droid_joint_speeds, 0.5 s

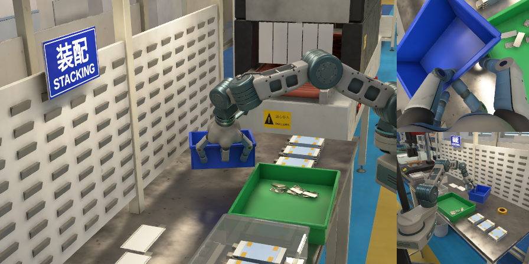R joints -66 -11 55 58 54 60 -131, 396 573 122, 39 -15 -91, -85 33 -41, 0, tips 0 -24 162, 60 0 158, 0 -16 132, -60 0 158. Torso joints 593. Camera -1061 1269 798, 87 -36 -34, -40 -92 -3

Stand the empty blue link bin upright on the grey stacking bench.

[0.12, -0.05, 0.20, 0.11, -0.38, -0.30, 0.22, 1.00, 0.000, 0.000, 0.000, 0.000, 0.000, 0.000, 0.000, 0.000, 0.000, 0.000, 0.000, 0.000, 0.000]
